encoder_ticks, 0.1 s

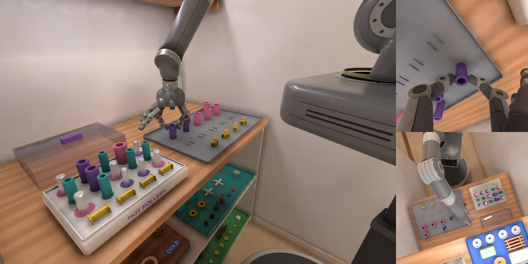R joints -12 50 17 98 -48 34 -21, 621 225 68, 18 -3 -98, 37 93 4, 27, tips 0 -27 176, 30 124 157, 0 23 178, -30 124 157. Torso joints 860. Base. Camera -97 494 392, 79 -44 -43, -49 -87 -2
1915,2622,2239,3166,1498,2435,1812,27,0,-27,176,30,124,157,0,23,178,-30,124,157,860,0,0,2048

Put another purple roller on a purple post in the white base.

1916,2617,2241,3169,1500,2438,1810,10,0,-15,171,30,117,163,0,3,170,-30,117,163,860,0,0,2048
